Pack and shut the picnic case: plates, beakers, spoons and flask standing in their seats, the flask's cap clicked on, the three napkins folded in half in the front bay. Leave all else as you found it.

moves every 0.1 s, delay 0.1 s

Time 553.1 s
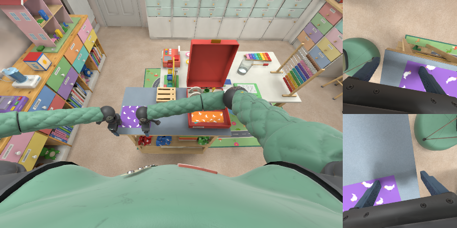C561 R462726342500600498499498400095e582632342 L409726342500600498501502600094e326598282 E500560

R501504491507500500500 L500503492507500500500
R501505491510500500500 L501504491510500500500
R501506492512500500500 L501505491512500500500e497502490
R501506491513500500500 L500506492513500500500e498503490
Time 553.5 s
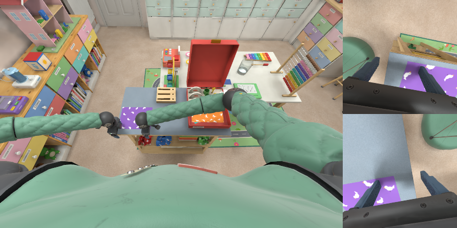C561 R462727339500599511499511401095e582634341 L409727339500599510501490599094e324598278 E500560

R501506492513500500500 L500506492513500500500
R501506492513500500500 L501506492514500500500
R501506492512500500500 L501505493513500500500
R501506493513500500500e488506497 L501505493513500500500
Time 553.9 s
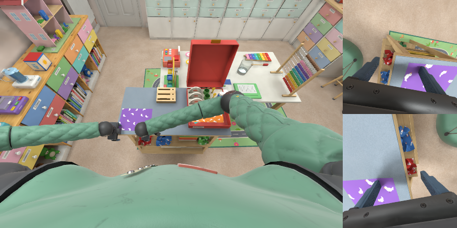C561 R462730336500595531499531405095e580636339 L409730337500595530501470595094e322599272 E500560

R501506494513500500500 L500505493513500500500
R501505494513500499500 L500505493513500500500
R501505493513500500500 L501505494513500500500
R500505494513500500500 L501505494513500500500
